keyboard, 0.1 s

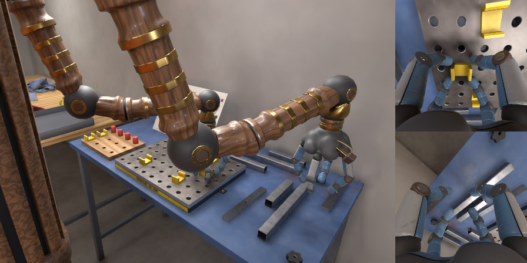R 363 449 665, 0 100 0, -74 0 67, 59, tips 0 -40 179, 39 0 179, 0 40 179, -40 0 179. L 38 548 884, -1 100 0, -100 -1 -5, 58, tips 0 39 178, 39 0 178, 0 -39 177, -38 0 178. Base. Camera 1454, 0 39 92, 100 -1 0

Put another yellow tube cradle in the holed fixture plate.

L> r10 x12 thumb 0 3 1 index 5 0 2 middle 0 -5 2 ring -5 0 2
